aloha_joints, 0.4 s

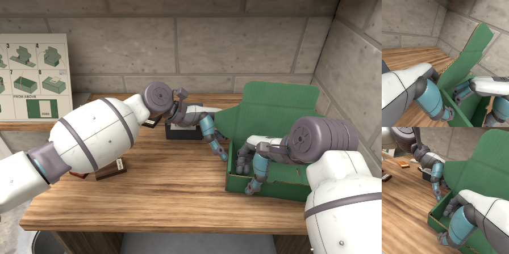R joints 29 29 -17 98 47 -75 6, 660 -199 860, -18 22 -96, 94 34 -10, 52, tips 21 23 153, 29 92 154, 6 97 154. L joints 49 10 -39 68 73 -57 16, 738 -147 883, -40 -68 -61, -90 41 13, 41, tips 21 -17 154, 22 -102 156, 9 -54 88. Torso joints 554. Base. Camera 236 -166 1379, 73 20 -65, 25 -97 -1
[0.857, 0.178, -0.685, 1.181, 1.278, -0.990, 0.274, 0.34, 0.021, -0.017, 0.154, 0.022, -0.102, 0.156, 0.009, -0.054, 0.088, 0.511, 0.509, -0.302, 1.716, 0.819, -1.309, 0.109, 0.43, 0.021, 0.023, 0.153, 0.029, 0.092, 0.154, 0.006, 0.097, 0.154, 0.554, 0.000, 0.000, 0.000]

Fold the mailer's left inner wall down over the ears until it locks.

[0.745, 0.189, -0.665, 1.262, 1.254, -0.752, 0.064, 0.30, 0.021, -0.020, 0.154, 0.022, -0.099, 0.156, 0.009, -0.054, 0.086, 0.522, 0.510, -0.315, 1.701, 0.841, -1.311, 0.072, 0.46, 0.022, 0.020, 0.153, 0.030, 0.097, 0.155, 0.006, 0.100, 0.154, 0.554, 0.000, 0.000, 0.000]
